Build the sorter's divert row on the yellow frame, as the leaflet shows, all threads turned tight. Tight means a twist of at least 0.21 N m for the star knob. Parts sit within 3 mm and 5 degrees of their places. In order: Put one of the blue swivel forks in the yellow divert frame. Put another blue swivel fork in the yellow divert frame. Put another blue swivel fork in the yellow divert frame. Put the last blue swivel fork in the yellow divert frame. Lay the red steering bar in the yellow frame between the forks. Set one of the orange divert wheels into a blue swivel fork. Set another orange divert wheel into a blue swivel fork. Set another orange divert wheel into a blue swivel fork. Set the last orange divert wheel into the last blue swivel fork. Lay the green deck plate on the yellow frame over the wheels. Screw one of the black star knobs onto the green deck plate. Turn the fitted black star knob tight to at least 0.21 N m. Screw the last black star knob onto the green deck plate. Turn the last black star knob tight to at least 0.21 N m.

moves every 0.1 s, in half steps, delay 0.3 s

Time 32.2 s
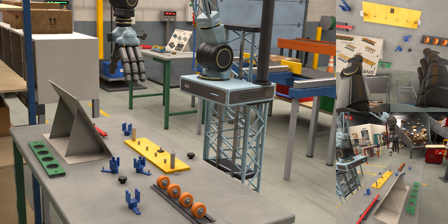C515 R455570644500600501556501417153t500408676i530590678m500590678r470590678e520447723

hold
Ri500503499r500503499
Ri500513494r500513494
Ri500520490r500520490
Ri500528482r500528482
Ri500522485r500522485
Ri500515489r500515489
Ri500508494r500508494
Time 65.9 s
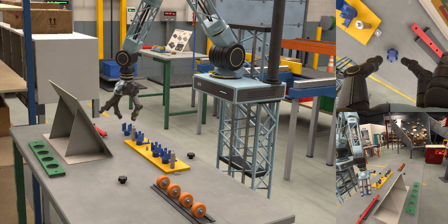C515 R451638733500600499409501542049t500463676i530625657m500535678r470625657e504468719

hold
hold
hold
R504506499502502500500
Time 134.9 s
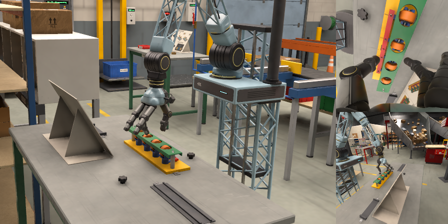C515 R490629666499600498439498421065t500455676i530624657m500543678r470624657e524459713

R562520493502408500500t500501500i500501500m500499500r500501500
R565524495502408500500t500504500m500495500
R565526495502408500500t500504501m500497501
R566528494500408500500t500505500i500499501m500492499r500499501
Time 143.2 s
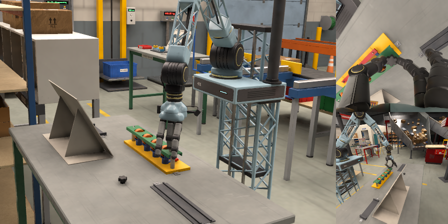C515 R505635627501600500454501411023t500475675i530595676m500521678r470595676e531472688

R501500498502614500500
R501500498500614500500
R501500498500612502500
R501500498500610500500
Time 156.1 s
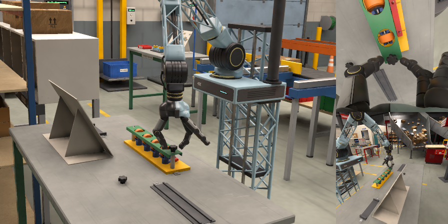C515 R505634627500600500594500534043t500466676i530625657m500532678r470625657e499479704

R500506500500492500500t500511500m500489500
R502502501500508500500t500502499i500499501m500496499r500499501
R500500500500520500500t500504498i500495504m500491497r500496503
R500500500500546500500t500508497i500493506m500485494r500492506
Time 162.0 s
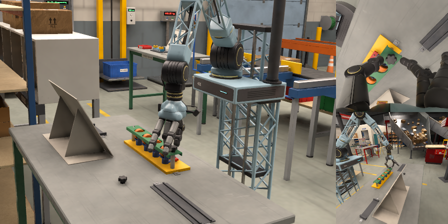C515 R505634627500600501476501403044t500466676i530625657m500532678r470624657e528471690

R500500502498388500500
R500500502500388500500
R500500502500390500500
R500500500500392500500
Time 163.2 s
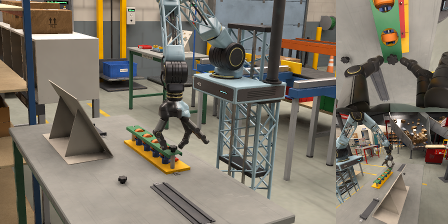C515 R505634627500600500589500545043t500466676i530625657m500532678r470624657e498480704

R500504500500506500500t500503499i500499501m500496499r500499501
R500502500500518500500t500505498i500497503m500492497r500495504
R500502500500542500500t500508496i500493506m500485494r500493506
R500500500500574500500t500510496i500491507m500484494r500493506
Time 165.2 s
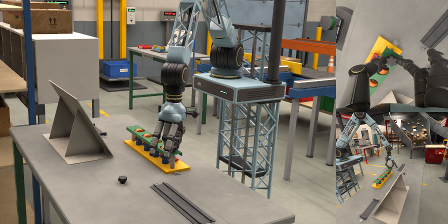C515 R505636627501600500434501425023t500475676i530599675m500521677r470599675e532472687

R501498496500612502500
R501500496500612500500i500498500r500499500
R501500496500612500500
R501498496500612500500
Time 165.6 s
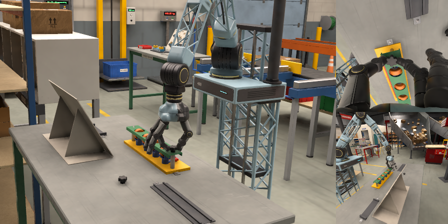C515 R505636628501600500400501498023t500475675i530596676m500521677r470598675e544473681

R501498496500612500500r500498501
R499500496500610500500
R499498496500604500500
R499498496500594500500
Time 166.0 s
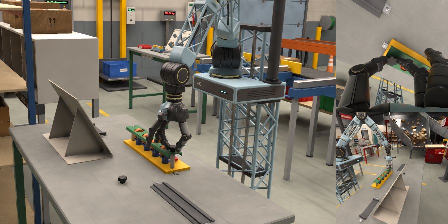C515 R505636628501600500430501571023t500476675i530594676m500522677r470597675e554475676

R500500498500570500500
R500498498500536500500
hold
hold
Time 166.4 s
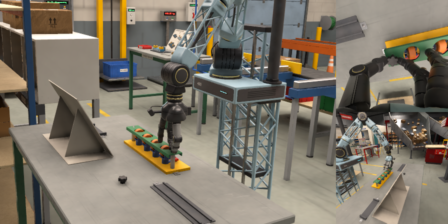C515 R505636627501600500488500599023t500477675i530594676m500523677r470595676e563478672

R500500500500500500500
hold
hold
hold
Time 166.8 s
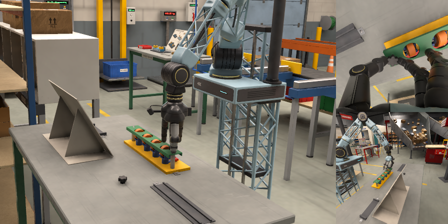C515 R505636627501600500494500600023t500478675i530594676m500523677r470595676e564478671

Rt500507498r500499500
R500498498t500503499m500493498
R500496498500494500500t500499500m500500501r500501500
R500494498500486500500m500501500r500501500
R500492500500460500500t500499500
R499490502500434500500t500498500m500499499
R499492502500412500500t500496500i500504498m500500499r500503498
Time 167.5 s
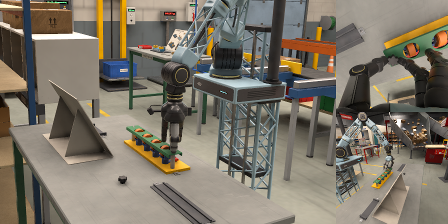C515 R505635627500600500491500600027t500477675i530594676m500526679r470596676e564478672

R498498500500398500500t500492500i500509496m500503499r500508496
R500500500500392500500t500489500i500519490m500506499r500516491
R500500500500392500500i500517490m500506500r500516490
R500500502500392500500t500496500i500518488m500503500r500515490
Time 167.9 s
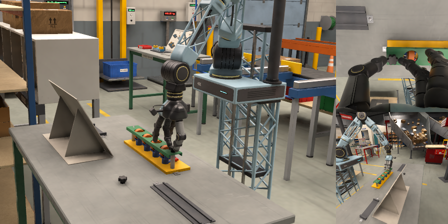C515 R504634627500600500438500578032t500473675i530597674m500528678r470598675e556474676

R500500502500390498500i500513490r500513490
R500500500500388498500i500510493m500499500r500511491
R498498500500388498500i500506496
R500500500500388500500i500503498
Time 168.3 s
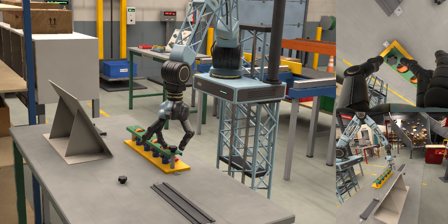C515 R505634627500600500401500511045t500465675i530618662m500533678r470617663e546472681

R500500500498388500500r500502498
R500500502498388499500
R499498502500388498500
R499500502500388500500
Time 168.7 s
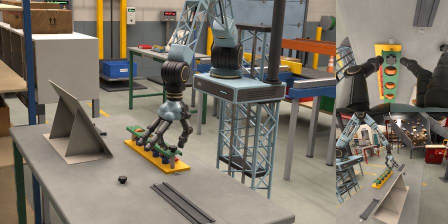C515 R505634627500600500424500435044t500465675i530624658m500532678r470624657e536471686

R500500500500388500500
R500500502500388500500
R500500502500388500500
R500502500500388500500
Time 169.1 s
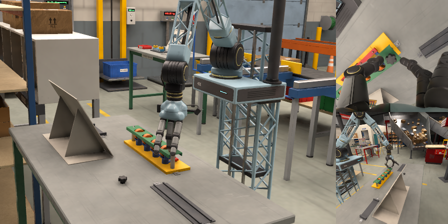C515 R505634627500600500496500400044t500465675i530624657m500532678r470625657e525471691

R500500500500390498500
R498500500500392498500
R499500502498392500500
R500500502498392500500
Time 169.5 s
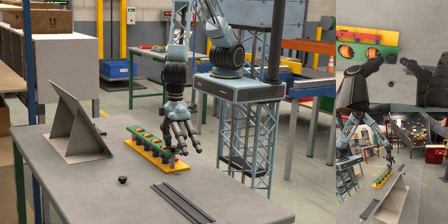C515 R505634627500600501569500428044t500465675i530624657m500532678r470625657e515473696

R502500501500394500500
R500502502500398500500
R500504500500404498500t500499500m500501500
R500504500500422498500t500503500m500497500
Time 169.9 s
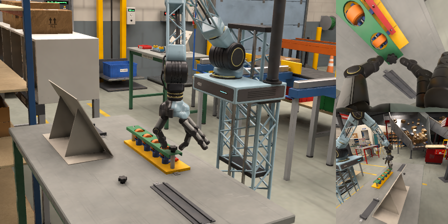C515 R505634627500600500600500498043t500465675i530624657m500532678r470625657e505477701

R499506502500446500500t500506500m500494500
R500506500500472500500t500510500m500490500
R502506500500490500500t500511500m500489500
R500504500500506500500t500501500m500497500r500500501
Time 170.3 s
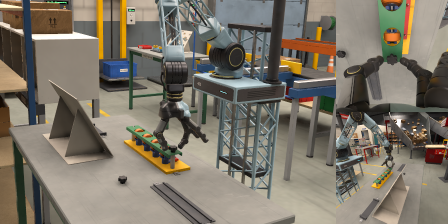C515 R505635627500600500585500552040t500467675i530624657m500530678r470625657e496481705

R500502500500518500500t500507498i500497502m500487496r500496503
R500500500500544500500t500514495i500494505m500476490r500493506
R498500500500574500500t500518493i500492507m500472488r500493506
R500498498500596500500t500518492i500492506m500471486r500492506
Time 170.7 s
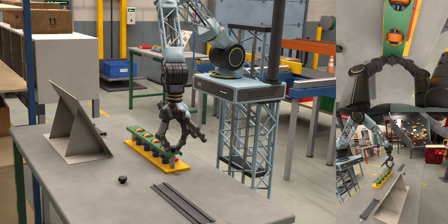C515 R505636627500600500584500553027t500474675i530624657m500524678r470625657e496482704

R500498498500604500500t500518493i500492506m500470486r500492506
R500498498500606502500t500520492i500492506m500468485r500492506
R500498498500608502500i500492505r500492505
R500498498500608500500i500492505r500492505
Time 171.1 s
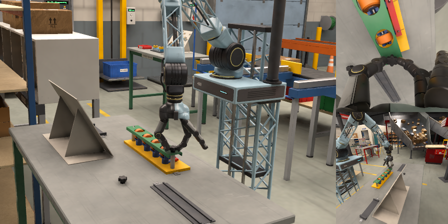C515 R505636627501600500600499493022t500476674i530614666m500521677r470615665e504478700

R500498498500610500500r500492505
R500498498500610500500i500494504m500469486r500492505
R499498496502612500500i500494503r500492504
R499498496502614500500
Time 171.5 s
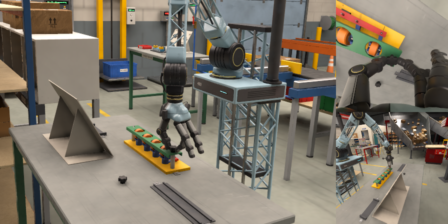C515 R505636627501600500566500425022t500476675i530605671m500521677r470605671e515474695

R499498496500614500500i500498501r500495502
R499498496500614502500i500497501r500496502e561492473
R500498498500616502500
R500498498500616500500
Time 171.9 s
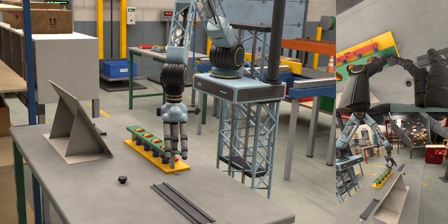C515 R505636627501600500490500400021t500476675i530600674m500520677r470597675e525473690

R500498498500616500500i500497501
R499498496500614500500
R501498496500614500500
R501498496500616500500
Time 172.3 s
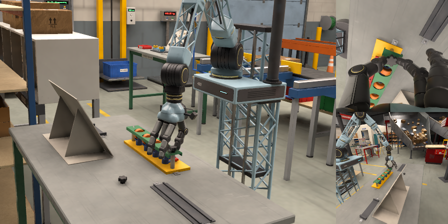C515 R504636628501600500420501440022t500476675i530596676m500520677r470594677e536472685

R501498496500614500500
R501498496502612500500
R501498496500610500500
R501498494500610500500
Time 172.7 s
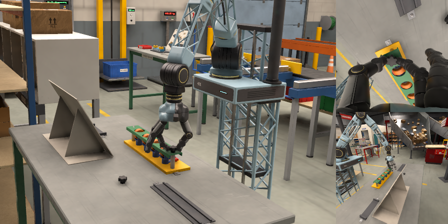C515 R504636628501600500402501518022t500476675i530595676m500520677r470594677e546473680

R501498494500608500500
R501498494500602500500
R501498494500594500500
R499498496500580500500
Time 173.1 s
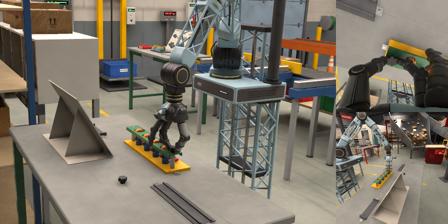C515 R505636628501600500444501583022t500476675i530595676m500521677r470594677e556476675

R501498496500564500500
R501498496500536500500e526510490
R499498496498514500500
hold
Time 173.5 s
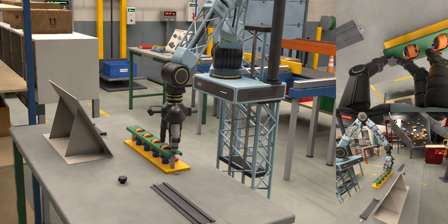C515 R505636628501600500498500600022t500477675i530595676m500522677r470594677e564479671

hold
R500500500500500500500
hold
hold
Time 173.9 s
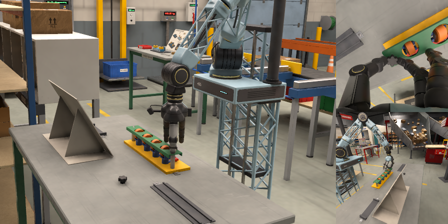C515 R505636628500600500504500600022t500477675i530595676m500522677r470594677e566479670

hold
R500500500500500500500
hold
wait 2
Rm500469486
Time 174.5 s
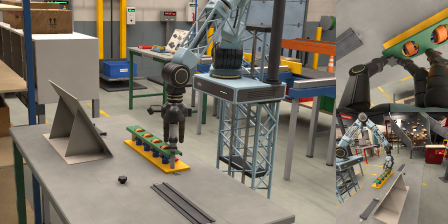C515 R505636628500600501503499600022t500477675i530595676m500522677r470594677e566479670

R500498498t500509497m500484495
R499496496498504500500t500499500m500499500
R499496496m500501500
Rt500499500
Rt500499500m500499499
Rt500498500m500499499
Rt500494500i500504498m500503499r500504498
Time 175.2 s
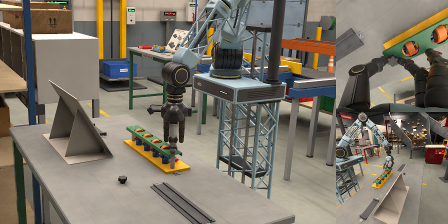C515 R504636627500600500504500600027t500476675i530595676m500526678r470594677e566479670

Rt500492500i500515492m500506499r500516491
Rt500492501i500520489m500507500r500517491
Ri500520488m500505501r500516490
Ri500515489m500501501r500515489
Ri500510492r500513490
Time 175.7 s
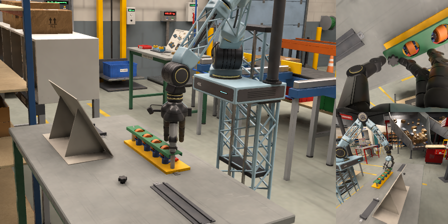C515 R505636627500600500505500600039t500469675i530607670m500531677r470606670e566479670

Rm500499500r500510492
R500498500t500499500
Ri500504496r500503498
R500496500
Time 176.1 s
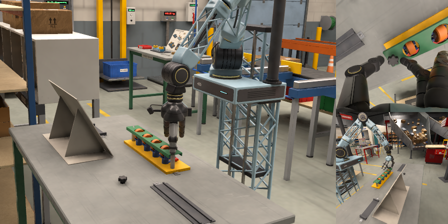C515 R505636627500600500505500600043t500467676i530621661m500532678r470622659e566479670

R500494502i500503497
R500488502i500505496
R500476500500496500500t500499500
R500462500500492500500i500503497
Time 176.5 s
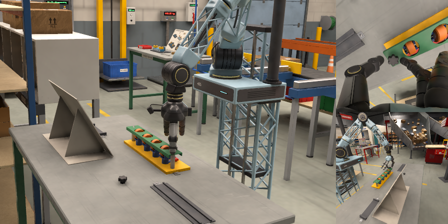C515 R505635627500600500505500600043t500466676i530621660m500532678r470625657e567479671

R483456488500476500500
R454462470500454500500
R427486452500432500500
R414516443500418500500
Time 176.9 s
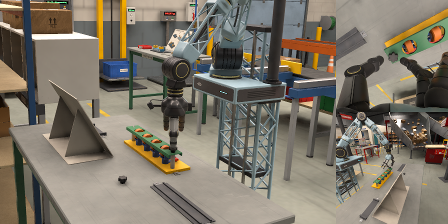C515 R504628626500600500497500600044t500465676i530625657m500532678r470625657e567475674

R414536441500412500500
R416542442500412500500
R416544444498412500500
R414546443498412500500
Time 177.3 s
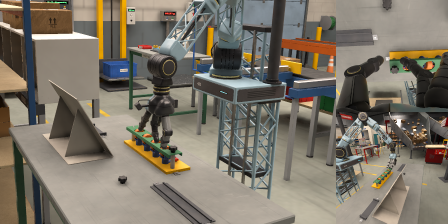C515 R488630616500600500445500584044t500465676i530625657m500532678r470625657e551481670

R414548443498420500500
R418548444498430500500
R436544456496452501500
R456538472496474501500
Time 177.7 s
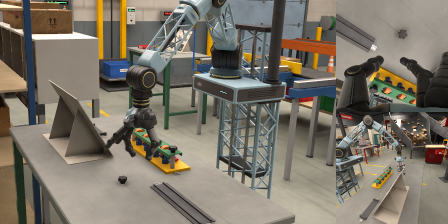C515 R470639604500600501407500536044t500465676i530625657m500532678r470625657e532495665

R478526485
R494514493
hold
hold
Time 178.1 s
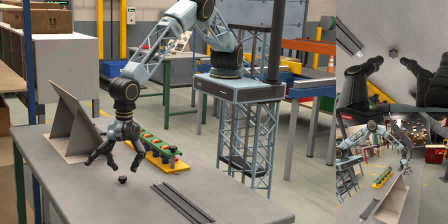C515 R460647597500600501401500513044t500465676i530625657m500532678r470625657e522506662

hold
hold
R499508502
R497518505
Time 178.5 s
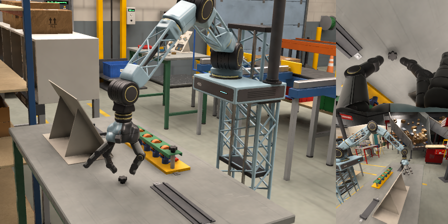C515 R460647597500600500401500513044t500465676i530625657m500532678r470625657e522506662

R497530505
R497532503t500502500m500498500
R499528502t500505500m500494500
R500522502t500509500m500491500
R500512500t500511500m500489500
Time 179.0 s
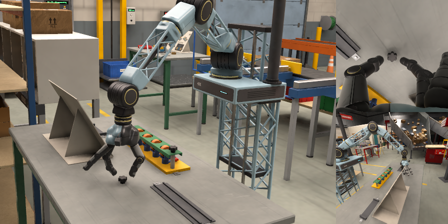C515 R459651597500600500401500514044t500465676i530625657m500532678r470625657e521508662

Rt500502499i500499501m500497499
Rt500506498i500496504m500491497r500498502
Rt500509497i500493506m500485495r500494505
Rt500512497i500493506m500482494r500492507
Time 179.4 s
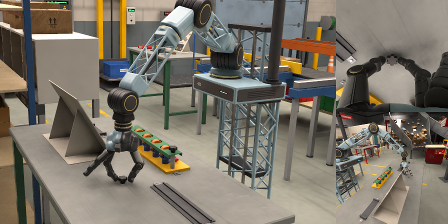C515 R459655597500600500401500513029t500472676i530625657m500524678r470625657e520511660

R500500500i500492506r500492506
R500496502500498500500t500511497i500492506r500492506
R500482510500492500500i500492506r500492506
R499464523500482500500i500492505r500492505
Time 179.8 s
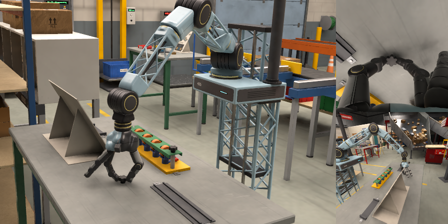C515 R459655597500600500401500514023t500475675i530618662m500521677r470619662e520511660

R498456558500458500500i500492505r500492505
R498458593500434500500i500492505r500493505
R498462612500418500500i500492505r500492505
R500466611502410500500i500493504r500494503
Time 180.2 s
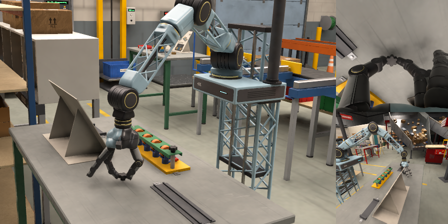C515 R459651601500600500400500504023t500475675i530609669m500521677r470609669e519503665

R501472605502408500500i500496502r500500499
R500474601502406500500r500500499
R497474597502406500500i500498500r500497501
R498476595502406500500r500494503
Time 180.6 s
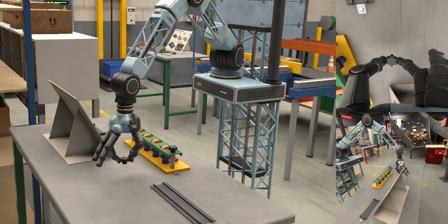C515 R459643622499600499415499447023t500475675i530600674m500521677r470600674e511488682

R499478591502408500500i500497501r500493503
R499478589502408500500e472464581
R497476591502406500500e475466582
R499476591501406498500
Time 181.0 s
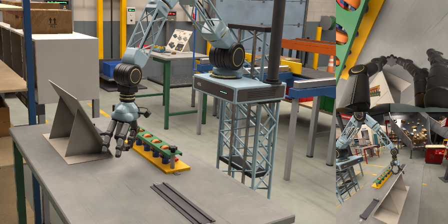C515 R460638642499600499467499405023t500475675i530597675m500521677r470598675e504478700

R499476591502408500500
R497476591502408500500
R499478589502412500500
R499478589501416498500
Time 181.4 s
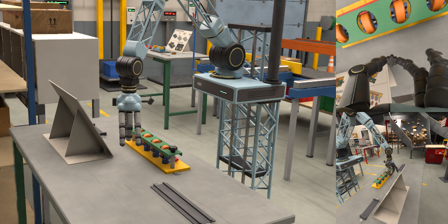C515 R460634660500600499534499406023t500475675i530596676m500521677r470594676e500471718

R501480588501422498500
R498478587500426500500
R498480587500428500500
R498486593500432500500
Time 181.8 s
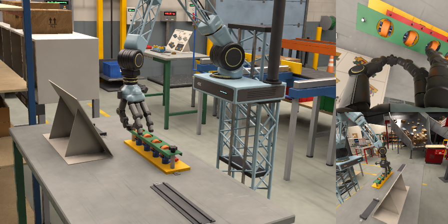C515 R460629679500600500583500444023t500475675i530596676m500521677r470594676e497466737

R500494595500438500500
R500512570500454500500
R501530537502474500500
R498532511
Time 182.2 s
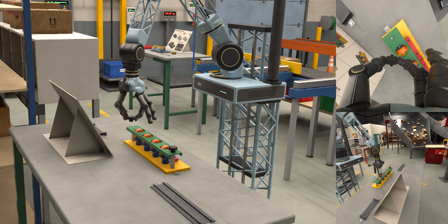C515 R460625697500600500600500491023t500475675i530596676m500521677r470594676e498462754

R500518502
hold
R502498500500500500500
hold
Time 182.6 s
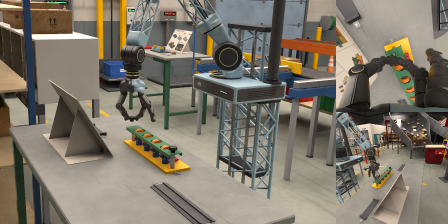C515 R460630704500600500600500508023t500475675i530596676m500521677r470594676e495465756

R498500500
hold
R504502501
R508504500
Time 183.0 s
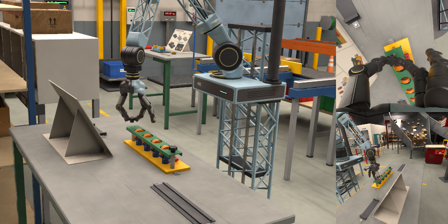C515 R460630704500600500600500508023t500475675i530596676m500521677r470594676e495465756

R511504502
R511504502
R507508502
R502510501
